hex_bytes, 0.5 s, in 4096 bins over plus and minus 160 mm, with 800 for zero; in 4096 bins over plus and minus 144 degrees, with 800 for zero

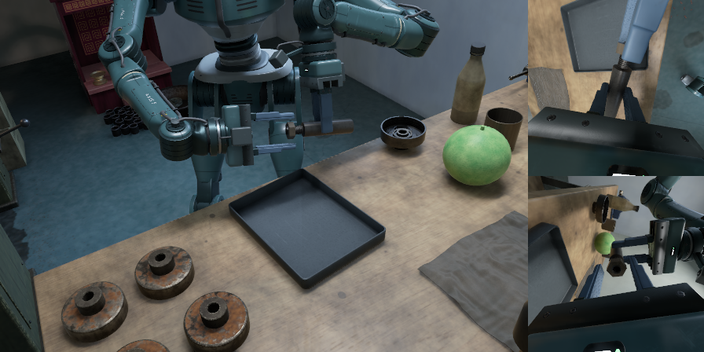R 8 451 735, 97 12 21, 1 -89 46, 46. L 77 454 753, 3 93 -37, -25 37 90, 27. Camera 1445, -5 60 80, 100 8 0

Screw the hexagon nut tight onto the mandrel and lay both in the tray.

8087FB800800805468941800800800800800800FFB
